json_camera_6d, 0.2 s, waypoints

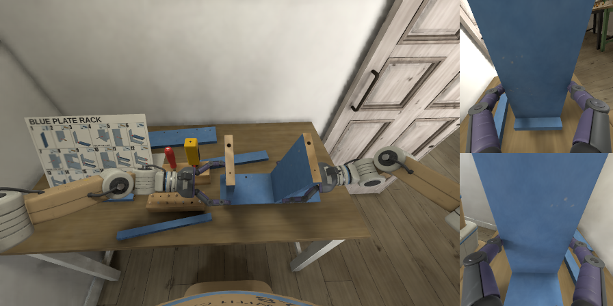R 171 88 589, -97 13 21, -4 -92 38, 103, tips 0 -60 146, 0 59 147. L -14 94 586, 96 7 27, 4 93 -37, 103, tips 0 60 146, 0 -60 147. Base. Camera 674, 0 -66 -75
{"right": {"position": [0.171, 0.088, 0.589], "rotation": [-0.248, -0.357, -0.901, -0.042, -0.925, 0.378], "gripper": 0.103, "thumb": [0.000, -0.060, 0.146], "index": [0.000, 0.059, 0.147]}, "left": {"position": [-0.014, 0.094, 0.586], "rotation": [0.271, -0.369, -0.889, 0.038, 0.927, -0.373], "gripper": 0.103, "thumb": [0.000, 0.060, 0.146], "index": [0.000, -0.060, 0.147]}, "base": [0.000, 0.000, 0.000]}

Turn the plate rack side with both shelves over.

{"right": {"position": [0.170, 0.059, 0.600], "rotation": [-0.232, -0.088, -0.969, -0.033, -0.995, 0.098], "gripper": 0.087, "thumb": [0.000, -0.014, 0.141], "index": [0.000, -0.007, 0.131]}, "left": {"position": [-0.015, 0.066, 0.597], "rotation": [0.280, -0.102, -0.955, 0.033, 0.995, -0.096], "gripper": 0.088, "thumb": [0.000, 0.014, 0.141], "index": [0.000, 0.007, 0.131]}, "base": [0.000, 0.000, 0.000]}
